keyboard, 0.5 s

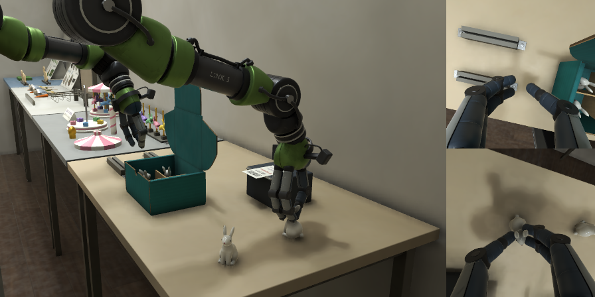R 135 334 776, -3 97 -23, -68 -19 -71, 10, tips 0 -16 146, 12 11 147, -12 12 146. L -233 277 1133, 15 97 18, 59 6 -80, 17, tips 0 18 145, 12 -16 146, -12 -16 146. Base. Camera 382, 0 25 97, 100 0 0

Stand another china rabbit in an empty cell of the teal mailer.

R> a35 r52 w2 k1 q9 x10 thumb 0 2 -1 index 0 -3 -2 middle 0 -3 0
